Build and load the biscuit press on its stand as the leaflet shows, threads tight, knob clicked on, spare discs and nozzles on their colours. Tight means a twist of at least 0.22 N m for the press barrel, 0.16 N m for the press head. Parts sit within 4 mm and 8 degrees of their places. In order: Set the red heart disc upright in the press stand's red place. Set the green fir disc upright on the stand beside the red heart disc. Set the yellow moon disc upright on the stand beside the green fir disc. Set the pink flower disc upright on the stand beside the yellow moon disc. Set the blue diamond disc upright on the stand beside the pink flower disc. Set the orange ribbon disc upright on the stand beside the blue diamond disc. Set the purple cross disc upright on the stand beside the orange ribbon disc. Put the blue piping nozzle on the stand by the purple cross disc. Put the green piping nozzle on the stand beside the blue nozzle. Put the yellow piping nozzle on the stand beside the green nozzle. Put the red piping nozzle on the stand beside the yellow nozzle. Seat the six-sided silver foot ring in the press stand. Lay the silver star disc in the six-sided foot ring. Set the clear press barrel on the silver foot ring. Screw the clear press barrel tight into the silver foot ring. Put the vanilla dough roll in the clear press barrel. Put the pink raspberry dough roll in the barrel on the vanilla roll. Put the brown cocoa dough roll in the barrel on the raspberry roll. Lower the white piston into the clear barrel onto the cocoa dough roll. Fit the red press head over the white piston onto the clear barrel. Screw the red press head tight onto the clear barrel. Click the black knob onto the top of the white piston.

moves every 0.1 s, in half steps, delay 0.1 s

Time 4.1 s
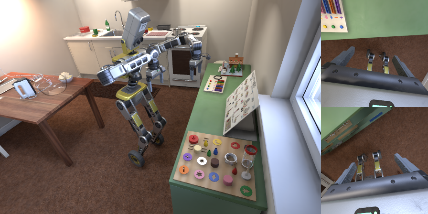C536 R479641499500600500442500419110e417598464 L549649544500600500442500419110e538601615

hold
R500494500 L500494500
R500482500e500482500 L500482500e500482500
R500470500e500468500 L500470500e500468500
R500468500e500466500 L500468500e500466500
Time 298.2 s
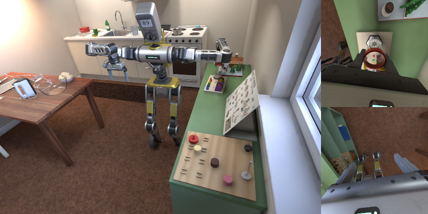C536 R415634522500600500405500532110e363592571 L615675629499600500574500433051e603623558

L501502502501608498500
L501502502502606499500
L502502501502606499500
L501502502502606499500
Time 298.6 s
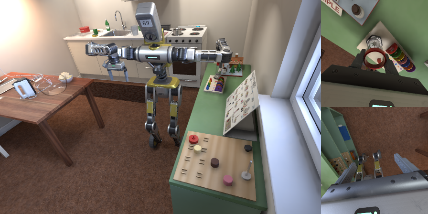C536 R415634522500600500405500532110e363592571 L615675629500600499514499401051e603623558

L503502503502606499500
L503502503502604499500
L503502503502586499500
L501502502504562499500
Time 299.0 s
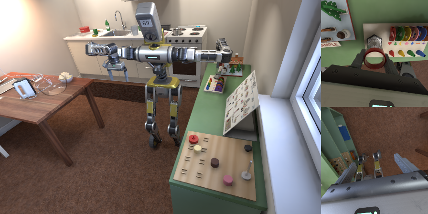C536 R415634522500600500405500532110e363592571 L615675629500600499434499425051e603623558

L501502502504532499500
L501502502502510499500
L503502505502502499500
hold
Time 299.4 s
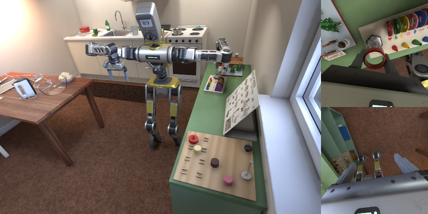C536 R415634522500600500405500532110e363592571 L615675629499600499420499440051e603623558

L503502503504500499513
hold
L501502502502498499500
hold
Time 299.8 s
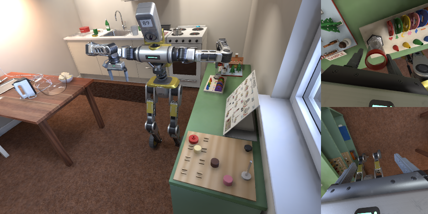C536 R415634522500600500405500532110e363592571 L616675629499600500419500441064e603623558

L498500499501496498500
L500500500501484498500
L500500500500466500500
L500500500500436500500
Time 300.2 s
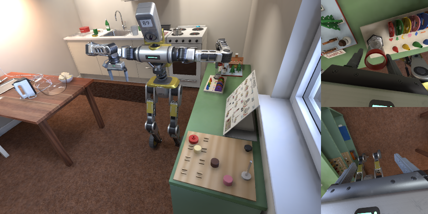C536 R415634522500600500405500532110e363592571 L616675629501600500425501434064e603623558

L500500500500408500500
L500500500500396500500e498508499
L500500500500394500500
L500502500500392500500
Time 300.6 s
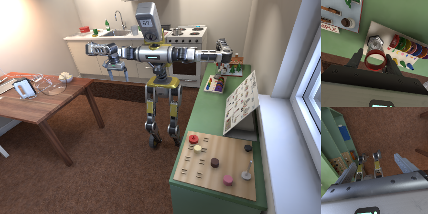C536 R415634522500600500405500532110e363592571 L616675629500600501482501402064e603623558

L500498500500392500500
L500500500498392499500
L500500500498392499500
L500500500500394500500
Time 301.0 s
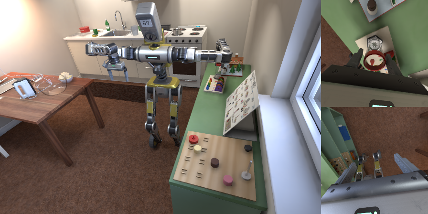C536 R415634522500600500405500532110e363592571 L616675629500600500550500414064e603624558

L500500500500394500500
L500500500500392500500
L500500500500392500500
L500500500500394500500
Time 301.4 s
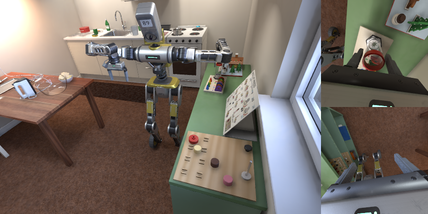C536 R415634522500600500405500532110e363592571 L616675629500600500599500485064e603624558

L500500500500394500500
L500500500500392500500
L500500500501392498500
L500500500501392498500
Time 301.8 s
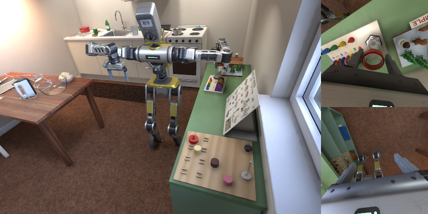C536 R415634522500600500405500532110e363592571 L616675629500600500580500561064e603623558

L500500500500394500500
L500500500500394500500
L500500500500392500500
L500500500500392500500
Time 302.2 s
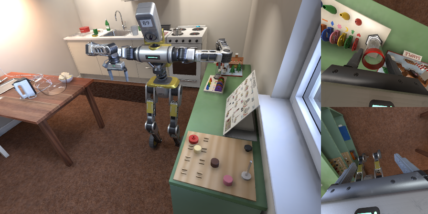C536 R415634522500600500405500532110e363592571 L616675629500600500512500599064e603623558

L500500500500394500500
L500500500500394500500
L500500500500392500500
L502500501500392500500
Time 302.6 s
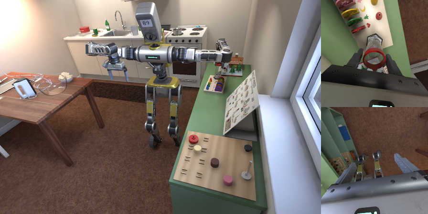C536 R415634522500600500405500532110e363592571 L616675629500600500438500578064e603623558

L502500501500398500500
L500500500500428500500
L498500499500462500500
L498500499501484498500e502488499
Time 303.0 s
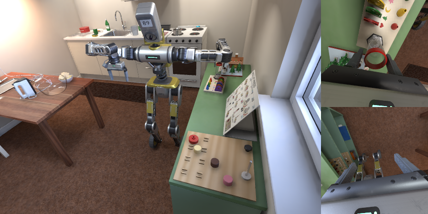C536 R415634522500600500405500532110e363592571 L616675629500600500404500530064e603623558

hold
hold
hold
hold
L497500497499510502500
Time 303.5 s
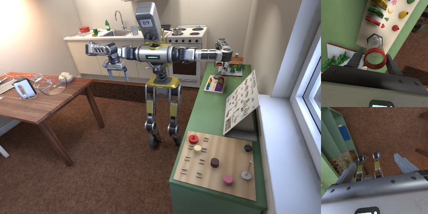C536 R415634522500600500405500532110e363592571 L616675629501600500403501523064e603621558

L495500494499520502495
L497500495499516502500
hold
L500500500500500500495
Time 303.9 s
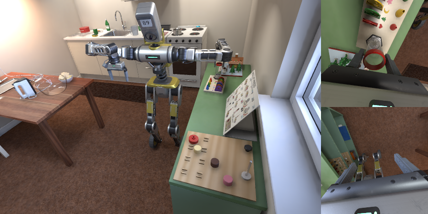C536 R415634522500600500405500532110e363592571 L615675628500600500405500532059e603621557

hold
L500500500500500500495
hold
L500500500500500500495
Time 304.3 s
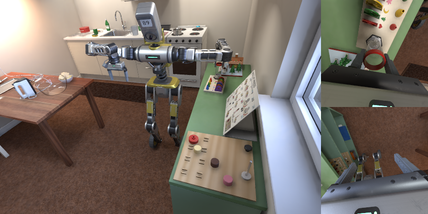C536 R415634522500600500405500532110e363592571 L615675628500600500405500532052e603621557

hold
hold
L500500500500508500500
L500502500500542500500e498510499
L500502500500580500500
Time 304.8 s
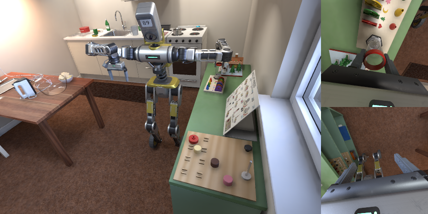C536 R415634522500600500405500532110e363592571 L615675628500600500407500538052e603621557

L500502500500598500500
L500502500500604500500
L500502500500604500500
L500502500500602500500
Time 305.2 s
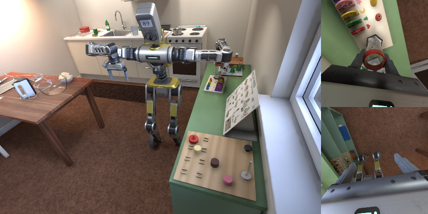C536 R415634522500600500405500532110e363592571 L615675628500600500456499590052e603622557

L501502498498602499500
L501502498498602501500
L501502498499602502500
L501502498498602501500
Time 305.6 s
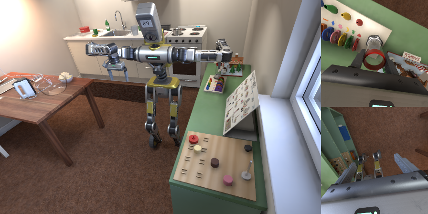C536 R415634522500600500405500532110e363592571 L615675628500600501529499596052e603622557

L501502498498604501500
L499502498498604501500
L499502498498602501500
L499502498498602501500
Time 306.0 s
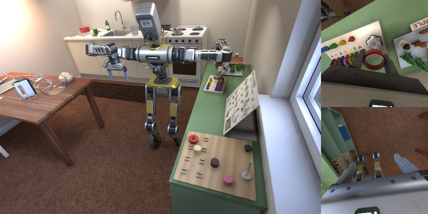C536 R415634522500600500405500532110e363593571 L615676628500600501587499549052e603622557

L499502498498602501500
L499502498498602501500
L498502499498602501500
L498502499499602502500
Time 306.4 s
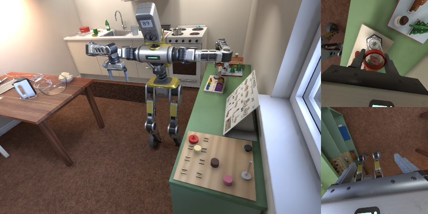C536 R415634522500600500405500532110e363593571 L615676628500600501597500475052e603622557

L498502499499602502500
L498502499499604502500
L498502499499604502500
L498502499499602502500e498508501
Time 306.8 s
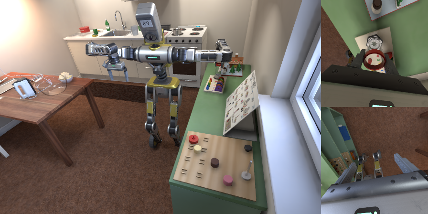C536 R415634522500600500405500532110e363593571 L615676628500600500552500415052e603622557

L498502499499602502500
L500502500499602502500
L500502500499602502500
L498502499499598502500
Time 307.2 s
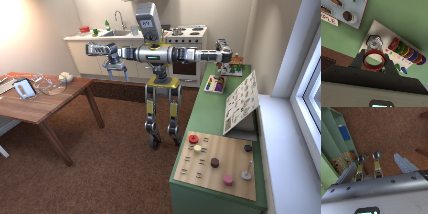C536 R415634522500600500405500532110e363593571 L615676628500600500479500402052e603623557

L498502499500582500500
L498502499500560500500
L500502500499532502500
hold
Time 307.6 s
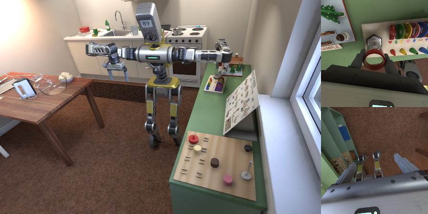C536 R415634522500600500405500532110e363593571 L615676628500600500432500427052e603623557

hold
hold
L498500499500500500512
hold
hold
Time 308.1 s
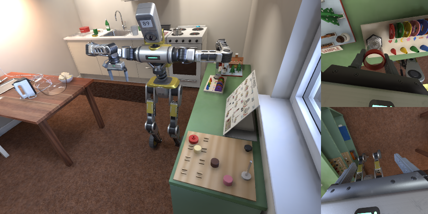C536 R415634522500600500405500532110e363593571 L615676628500600500431500428056e603623557

hold
L502500501500490500500
L500500500500476500500
L500500500500452500500
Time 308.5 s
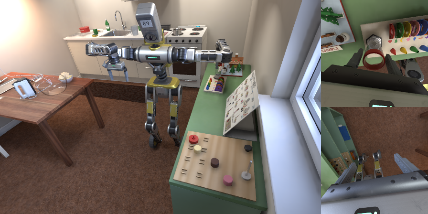C536 R415634522500600500405500532110e363593571 L615676628500600500433500426064e603623557

L500500500500420500500
L500500500500400500500
L500500500500394500500
L500500500502392501500
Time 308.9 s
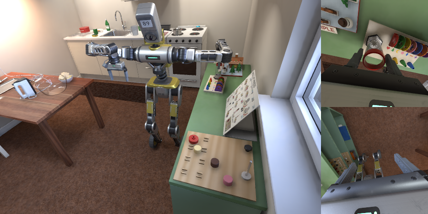C536 R415634522500600500405500532110e363593571 L615676628500600500479500402064e603623557

L500500500502392501500
L500500500500392500500
L500500500500392500500
L500500500500392500500
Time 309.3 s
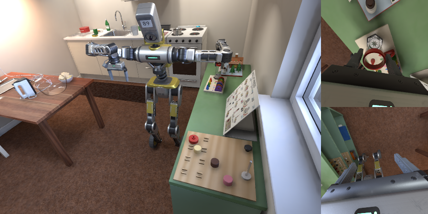C536 R415634522500600500405500532110e363593571 L615676628499600500556501417064e603622557

L500500500500392500500
L500500500501392498500
L500500500501392498500
L500500500500394500500
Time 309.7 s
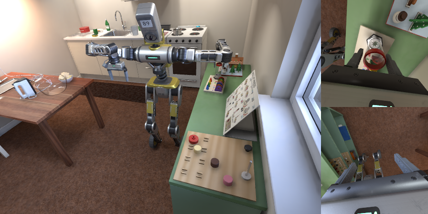C536 R415634522500600500405500532110e363593571 L615676628500600500599501483064e603622557

L500500500500394500500
L500500500500392500500
L500500500500392500500
L500500500500392500500
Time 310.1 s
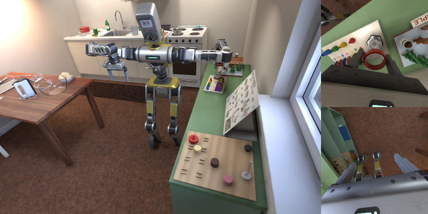C536 R415634522500600500405500532110e363593571 L615676628500600500581500559064e603622557

L500500500502392501500
L500500500502392501500
L500500500500394500500
L500500500500406500500
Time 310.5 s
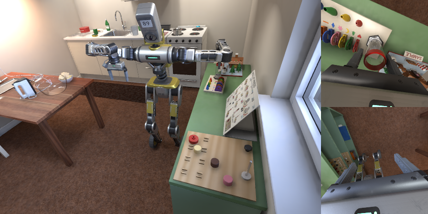C536 R415634522500600500405500532110e363593571 L615676628499600500514500599064e603622557

L500500500500426500500
L500500500500444500500
L500500500500456500500
L500500500500470500500
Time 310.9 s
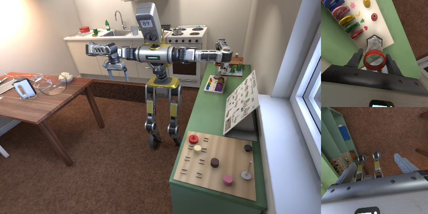C536 R415634522500600500405500532110e363593571 L615676628499600500457500590064e603622557

L500500500502486501500
hold
L500500500500500500500
L500500500500500500495
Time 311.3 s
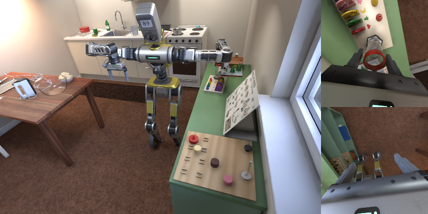C536 R415634522500600500405500532110e363593571 L615676628499600501445499584064e603622557

hold
L500500500500500500495
hold
L500500500500500500495
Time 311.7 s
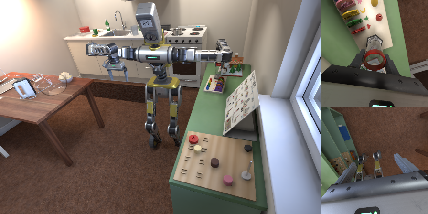C536 R415634522500600500405500532110e363593571 L615676628499600501445499583054e603622557

hold
L500500500500500500495
hold
L500500500500524500500
L500500500500566500500
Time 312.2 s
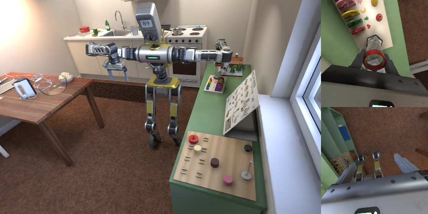C536 R415634522500600500405500532110e363593571 L615676628499600500445499583051e603622557

L500500500498594499500
L500500500498604499500
L501500498498604499500
L501500498500604500500
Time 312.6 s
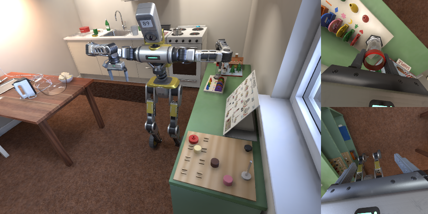C536 R415634522500600500405500532110e363593571 L615676628500600500502500600051e603622557

L501500498498606499500
L501500498498606501500
L501500498498604501500
L501500498498604501500
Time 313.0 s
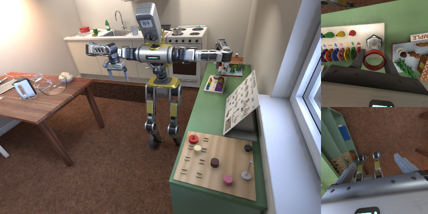C536 R415634522500600500405500532110e363593571 L615676629500600501572500569051e603622557

L499500498498606501500
L499500498498606501500
Re498500499 L499500498498604501500e499508502
L499500498498604501500
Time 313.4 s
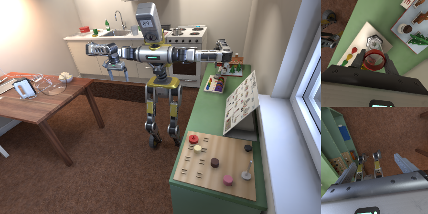C536 R415634522500600500405500532110e363593571 L615676628500600501600500499051e603622557

L498502499498604501500
L498500499498604501500
L498500499499606502500
L499500498499606502500
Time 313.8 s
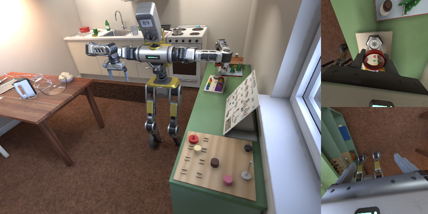C536 R415634522500600500405500532110e363593570 L615676628500600500571500429051e603623557

L498500499499604502500
L498500499499604502500
L498500499499606502500
L500500500499610502500
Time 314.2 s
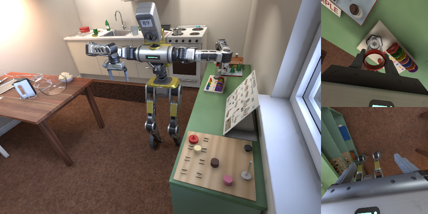C536 R415634522500600500405500532110e363593570 L615676628500600501511501401051e603623557

L502500501498598501500
L500502500498578499500
L501502498498552499500
L501502496500524500500
